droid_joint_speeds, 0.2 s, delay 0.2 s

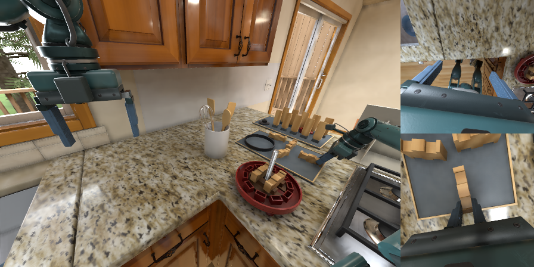R joints 95 86 -102 50 114 -73 -61, 395 -699 37, 35 14 -93, 36 -93 0, 22. L joints 136 24 -105 89 -49 97 -118, 408 85 301, 0 0 -100, 0 -100 0, 110. Torso joints 395. Base. Camera 116 -29 435, 83 -28 -48, -31 -95 0

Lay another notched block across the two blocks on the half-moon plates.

[0.09, 0.02, 0.07, 0.03, -0.12, -0.11, 0.06, 0.90, 0.00, 0.01, 0.00, 0.01, 0.00, 0.00, 0.00, 0.00, 0.000, 0.000, 0.000, 0.00]
